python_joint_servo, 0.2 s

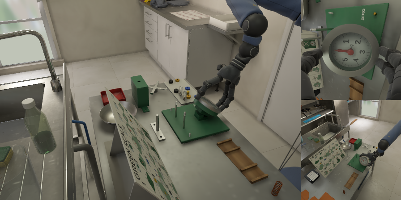R joints 123 53 -125 141 -65 -28 -9, 653 -272 99, 57 1 -82, -82 0 -57, 123, tips 0 -75 177, 15 71 178, -15 70 178. Torso joints 567. Base. Camera 1149 414 650, -25 -79 -55, -95 32 -3
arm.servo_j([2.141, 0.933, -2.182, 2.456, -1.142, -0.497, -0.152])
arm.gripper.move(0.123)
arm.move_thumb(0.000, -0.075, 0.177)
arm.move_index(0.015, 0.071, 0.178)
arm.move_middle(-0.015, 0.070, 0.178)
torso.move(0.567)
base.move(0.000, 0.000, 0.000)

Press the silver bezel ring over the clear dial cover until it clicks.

arm.servo_j([2.127, 0.933, -2.183, 2.447, -1.134, -0.508, -0.163])
arm.gripper.move(0.108)
arm.move_thumb(0.000, -0.035, 0.177)
arm.move_index(0.015, 0.041, 0.179)
arm.move_middle(-0.015, 0.041, 0.179)
